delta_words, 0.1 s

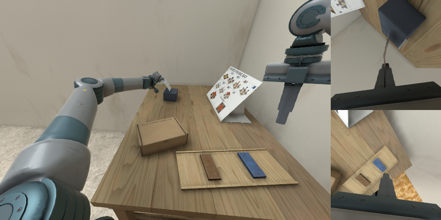R 363 217 298, 10 99 -13, 67 -17 -72, 0. L -27 296 973, 43 17 89, -56 82 11, 0. Base. Head 34 31. Camera 465, 0 53 85, 100 0 0

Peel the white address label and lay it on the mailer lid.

R right 0 tipaway 0 open 1 L left 8 up 34 near 39 cw 7 tipright 1 close 1 B500500500 E499500
